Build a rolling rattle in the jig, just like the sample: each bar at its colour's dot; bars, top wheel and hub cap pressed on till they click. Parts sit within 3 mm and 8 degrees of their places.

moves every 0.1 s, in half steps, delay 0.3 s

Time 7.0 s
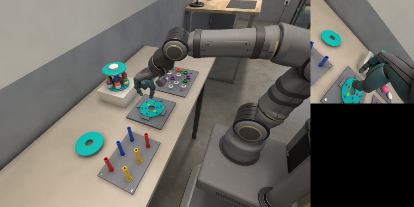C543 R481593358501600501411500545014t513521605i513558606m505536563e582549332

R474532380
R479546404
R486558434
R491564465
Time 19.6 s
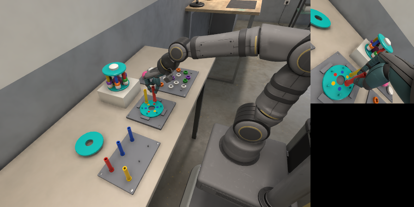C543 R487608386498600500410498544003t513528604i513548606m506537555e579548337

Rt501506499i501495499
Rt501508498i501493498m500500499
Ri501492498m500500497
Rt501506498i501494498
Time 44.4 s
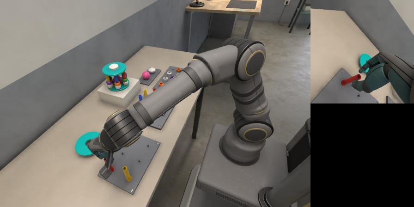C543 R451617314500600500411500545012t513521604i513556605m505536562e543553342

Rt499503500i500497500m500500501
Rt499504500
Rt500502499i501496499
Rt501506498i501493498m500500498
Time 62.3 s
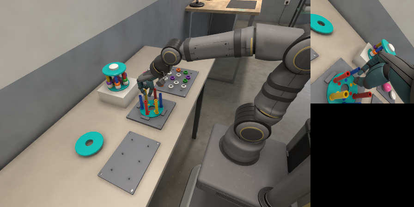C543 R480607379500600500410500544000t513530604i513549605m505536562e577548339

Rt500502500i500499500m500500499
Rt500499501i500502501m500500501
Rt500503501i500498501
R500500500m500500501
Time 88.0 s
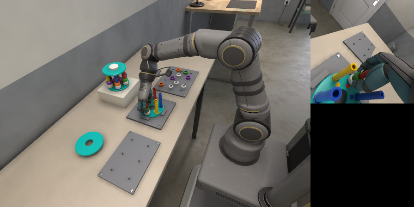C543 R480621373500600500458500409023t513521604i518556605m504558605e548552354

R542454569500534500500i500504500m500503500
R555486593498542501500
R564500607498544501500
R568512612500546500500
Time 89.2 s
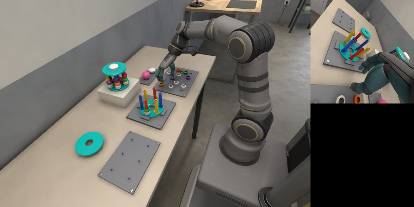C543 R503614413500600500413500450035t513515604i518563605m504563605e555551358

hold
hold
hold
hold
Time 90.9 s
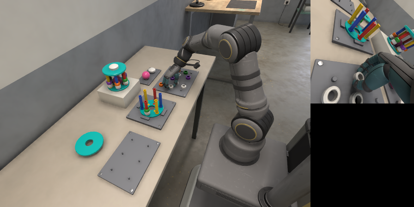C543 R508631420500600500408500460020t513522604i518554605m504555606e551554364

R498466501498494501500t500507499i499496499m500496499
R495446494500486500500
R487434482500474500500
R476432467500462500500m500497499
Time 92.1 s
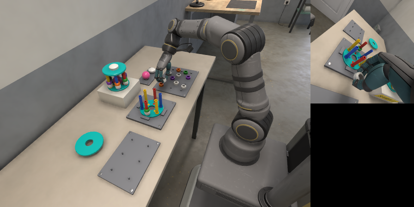C543 R498610406500600500434500425018t513523604i517554605m503555605e551553361

R466508454500472500500
R479518472498484501500
R490514487498492501500
hold
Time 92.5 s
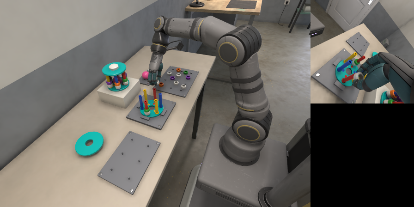C543 R490605395500600500454500411018t513523604i517554605m503555605e549553359

R500502500
hold
hold
hold
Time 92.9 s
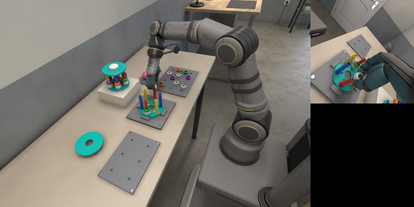C543 R488608392500600500459500409018t513523604i517554605m503555605e547554359

hold
hold
R501500502
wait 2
R501502502
R501504502
R501508502
R501512502
R500520500
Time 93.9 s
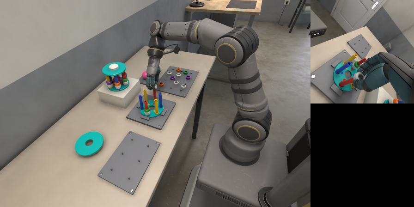C543 R489608392500600500459499409018t513523604i517554605m503555605e548554359

R500530500
R500548500
R501566502
R501576502
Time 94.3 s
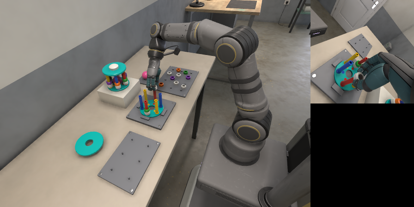C543 R489610392500600500459499409018t513523604i517554605m503555605e547554359

R500572500i501497500
R500550500
R500526500502500499500
hold
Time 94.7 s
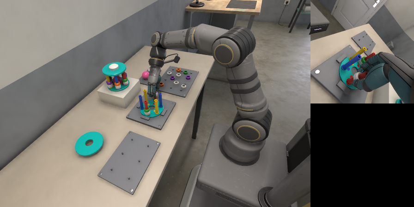C543 R489620393500600499459499409018t513523604i517554605m503555605e546555360

R500500500
hold
hold
Rt500503499i500499499m500499499
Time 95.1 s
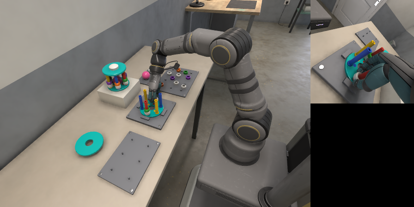C543 R489626392500600500459500409018t513523604i518554606m503555605e545556361

R500502500t500501500i500499500m500499500
Rt500499500i500501500m500501500
R500496500t500498500i500502500m500502500
R501474502t500498500i500503500m500503500
R499448503t500497500i500503500m500503500
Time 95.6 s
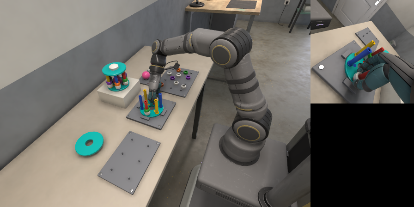C543 R489626392500600500459500409019t513523604i519554605m503555605e545555361

R499418503t500495500i500507500m500505500
R502400504t500498500i499503500m500501500
R516408521498510501500t500496500i499506500m500504500
R532432542498522501500t500497500m500503500
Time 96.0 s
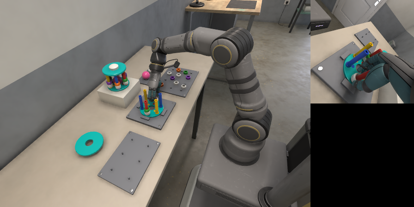C543 R489623393500600500459500409024t513521604i519557606m503558605e546555360

R552470571499530498500i500503500e510500508
R562498588499532498500
R569516598500532500500
R573522603500532500500
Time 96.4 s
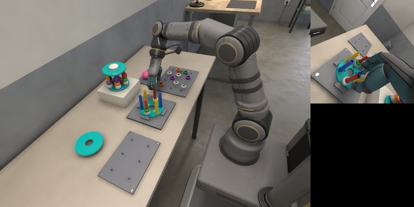C543 R491608395500600500454500411033t513517604i518563606m503562605e549553360

R575524602500532500500
R575526602500532500500
R575524602502532499500
R575524602502532499500
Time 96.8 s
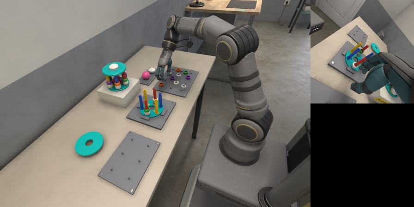C543 R502609411500600500438500422036t512515604i518564606m503563605e549555364

R573524603502532499500
R573524603502532499500
R571528599502532499500
R567530590500530500500
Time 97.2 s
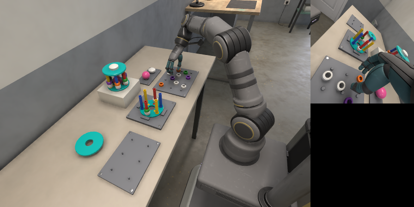C543 R515613429500600500424500435036t512515604i518564606m503563605e550559373

R550538567500522500500
R530542541
R513532518502506499500
hold
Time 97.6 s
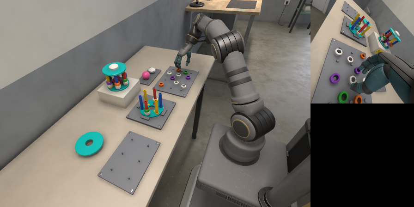C543 R527617446500600500413500450036t512515604i518564606m503563605e552567384

R501506502
hold
hold
hold
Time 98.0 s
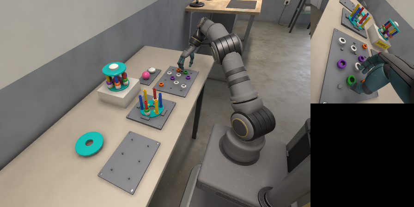C543 R531623452500600500411500455036t512515604i518564606m503563605e553570389

hold
hold
R499498498
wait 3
R497516499e489504500
R497532499t500502500i500497500m500498500
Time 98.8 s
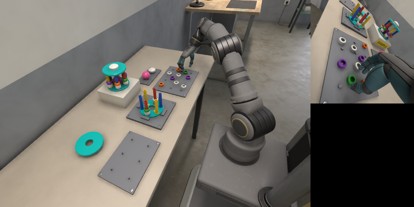C543 R531623452500600500411500455036t512515604i518564606m503563605e553570388

R497542499t500505499
R500540500t500503500m500497500
R500528500t500505500i500494500m500495500
R500516500m500495500
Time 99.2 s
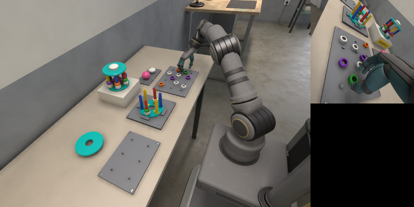C543 R530627451500600500411500455034t513516604i518562606m503563605e552570388

Rt500504500i500494500m500494500
R500502500t500504500i500495500m500494500
Rt500504500m500496500
Rt500501499i500498499m500499499
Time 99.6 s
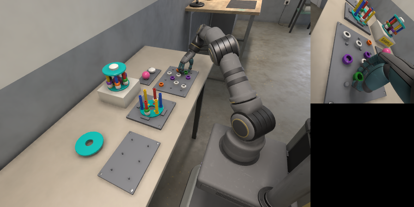C543 R530631451500600500411500455023t513521604i518557606m503558605e552571389

Rt500505499i500496499m500499499
Rt500506499m500498499
R499486498500498500500t501507499i500496499
R497460497500494500500t501507498m500497499
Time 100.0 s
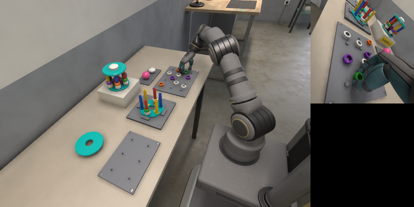C543 R531631451500600500411500455020t513522604i518554605m503555605e552571389

R484440479500488500500t501507498i499495499m501496499
R463434451500478500500
R442442421500470500500
R430452404500466500500
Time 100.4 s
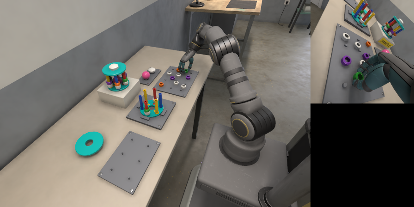C543 R530628451501600500411500454019t513523604i518553605m503555605e552571389

R424458396498466501500
R421462393498466501500
R420462391498466501500
R420462391500466500500
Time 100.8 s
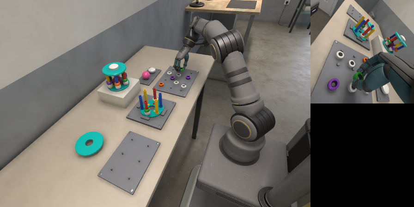C543 R521618438500600501420501439018t513523604i517553606m504554605e550564381

R422462390500466500500
R422464390500466500500
R420464391498466501500
R420466391497466499500
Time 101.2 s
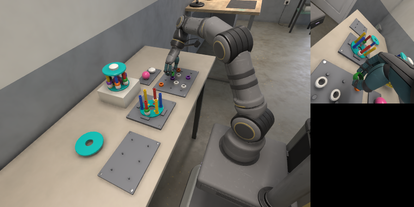C543 R507612419500600501434501425018t513523604i517553606m504554605e549557369

R428480405497470499500
R446502425498476501500
R466516454498484501500
hold
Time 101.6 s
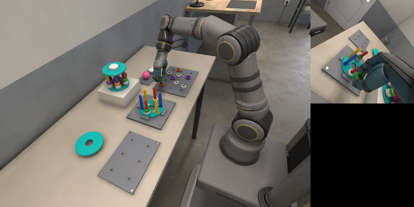C543 R494606400500600500451501413018t513523604i517553606m504554605e549554362

hold
hold
hold
R500500500
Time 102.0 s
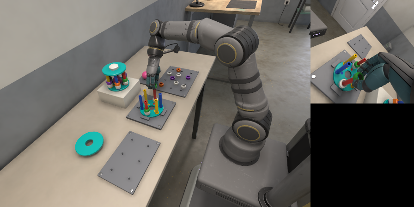C543 R489607392500600500459500409018t513523604i517553606m504554605e548554359

hold
R500502500
R500504500e495500494
R499508503t499507498m500497499
R499510503
R499516503
R500524500
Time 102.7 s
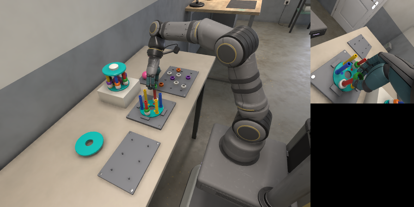C543 R488608392500600500459500409018t513523604i517553606m504554605e547554359

R500536500
R500548500
R501556502
R501556502
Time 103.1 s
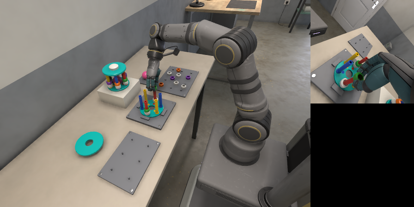C543 R488611392500600500459500409019t512522604i517553606m504554605e546554359

R500544500
R500526500t501507499i500496499
hold
hold
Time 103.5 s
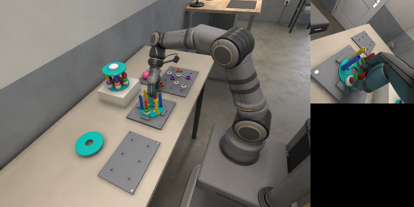C543 R488619392500600499459500409019t512522604i517553606m504554605e545555360

hold
hold
hold
Rt500504499i500498499m500499499
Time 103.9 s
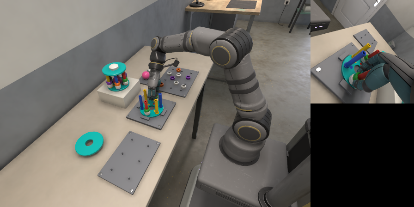C543 R488623392500600500459500409019t512522604i518553606m504554605e544555360

Rt499500500i500499500m500499500
Rt500499500i500501500m500501500
R500496500t500498500i500502500m500502500
R500474500t500498500i500503500m500503500
R500448500t500497500i500503500m500503500
R501422502500506500500t500495500i500508500m500506500
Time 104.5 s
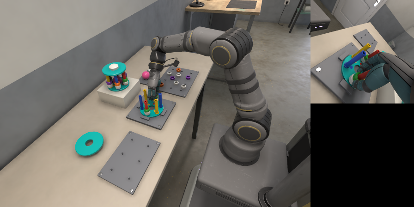C543 R488623392500600500459500409020t512521605i518553606m504555606e545555360

R502414505500512500500t501500500i500504500m500502500
R509428516500524500500t501497500i500506500m500505500
R519452527500536500500
R532480541500544500500
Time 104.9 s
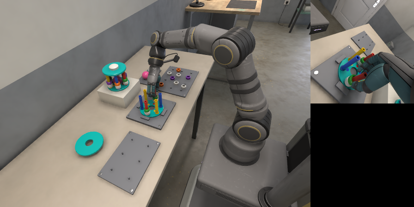C543 R488616392500600500458500409027t512518604i518558606m504559606e546554359

R541500552500546500500
R547514560500546500500
R546520563500546500500
R546524563500548500500
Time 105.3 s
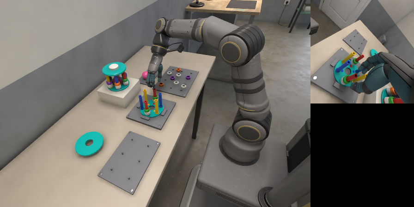C543 R491606396500600500442500418035t513516604i518563606m504563606e551552357

R545526561500548500500
R547526560502548499500
R548526562502546499500
R547526560502546499500
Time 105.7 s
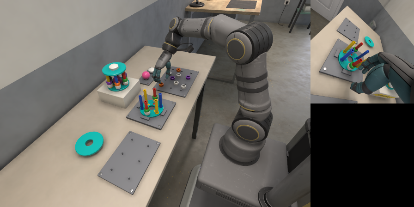C543 R499609406500600500422500437036t513515604i518564606m504563606e554551358

R545528561500546500500
R543530557500548500500
R540532554500546500500
R532540541500534500500
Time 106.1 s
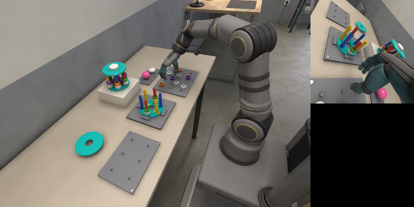C543 R507613417500600500408500461036t513515604i518564606m504563606e557551358

R521544528
R511534515502508499500
hold
hold
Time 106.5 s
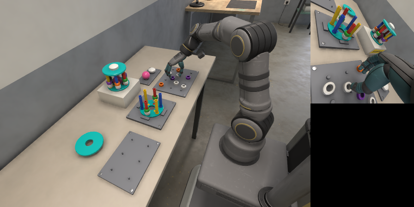C543 R514619426500600500401500487036t513515604i518564606m504563606e557551360

hold
hold
R497516499
R497532499t500501500i500498500m500499500
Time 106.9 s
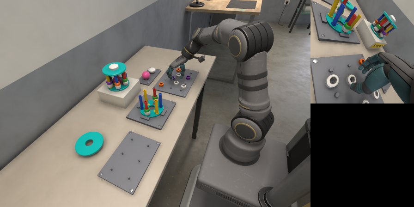C543 R515623428500600501400500490036t513515604i518564606m504563606e557552361

R499542498t500505499i500495499m500498499
R500540500t500503500i500496500m500497500
R500528500t500505500i500494500m500495500
R500516500i500495500m500495500
Rt500504500i500494500m500495500
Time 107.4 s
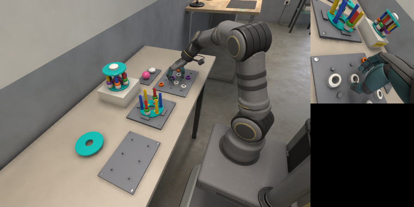C543 R515628428500600501400500490033t513517604i518562606m504563605e556552362

Rt500504500m500495500
Rt500504500m500495500
R498500501t500499500m500499500
Rt500503499i500496499m500499499
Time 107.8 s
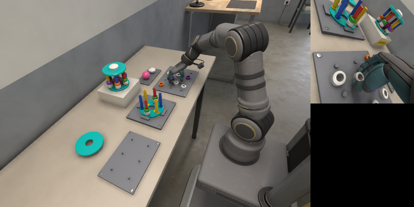C543 R515631428500600501400500490023t513521604i518555606m504557605e555553363

Rt500507498i500495498
R498488501
R498464501t500506499i500497499m500498499
R489442490t500504499m500497499
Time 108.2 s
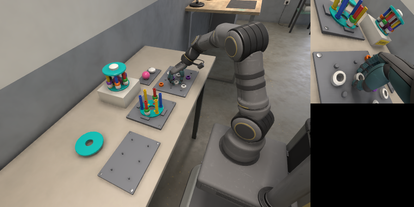C543 R515631428500600501400500490020t513522605i518553606m504555606e555553363

R471430469
R451430445
R436434430i499498500
R427438421
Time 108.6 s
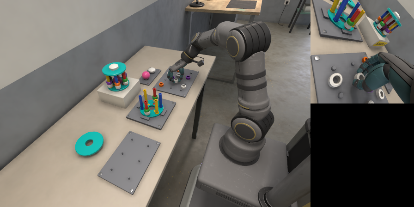C543 R514627427500600501400500490017t513524604i518551605m503556605e556552361

R424440418t500505499
R420446415t500506499i500497499
R419454414m500497499
R418464412
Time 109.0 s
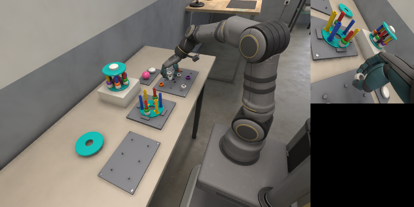C543 R505615417500600501400500490017t513523604i518551605m503555605e562549353

R418476410
R415484409
R415488409t500504499i500499499
R424500420
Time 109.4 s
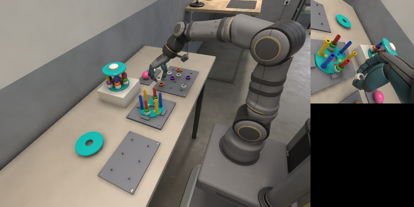C543 R491607402500600501400500490017t513524604i518551605m503555605e566548347

R445516441
R467524467498500501500i500498500
R486518484
R496508495
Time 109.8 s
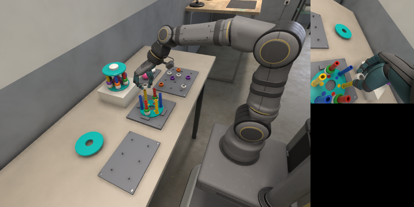C543 R477605386500600501400501490017t513523604i518551605m503555605e566547346

hold
hold
hold
hold
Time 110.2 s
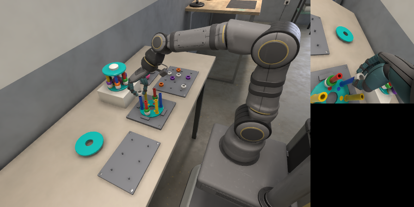C543 R473608381500600500400500490017t513523604i518551605m503555605e564548346

hold
R500500504
hold
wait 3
R498502496
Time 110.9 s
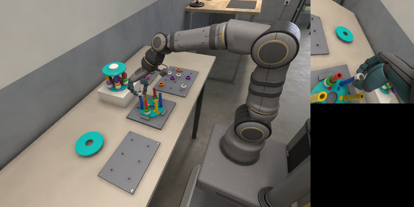C543 R473608382500600500400500490017t513523604i518551605m503555605e564548346

R498506495
R498510495
R499512498
R500520500
R500530500
R500550500
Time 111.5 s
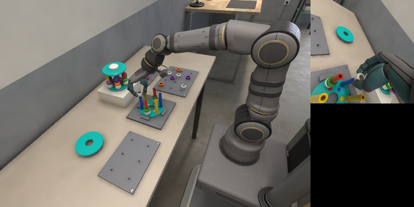C543 R473609381500600500400500490017t513523604i518551605m503555605e564548346

R500568500
R501576502
R501572502
R501550502
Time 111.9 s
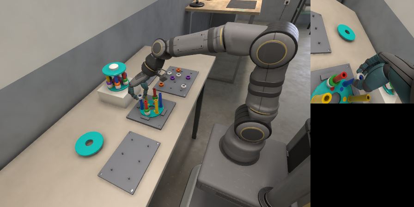C543 R473614381500600500400500490017t513523604i518551605m503555605e563548346

hold
hold
hold
hold
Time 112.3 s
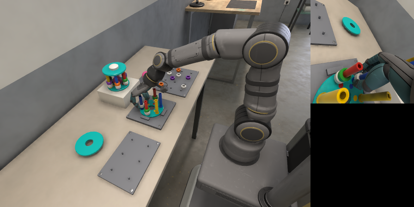C543 R473626381500600500400500490017t513523604i518551605m503555605e560548348

R498500501t500502500i500499500m500499500
R498502501t500499500i500499500m500499500
Ri500501500m500501500
R501496502t500498500i500502500m500502500
R501474502t500498500i500503500m500503500
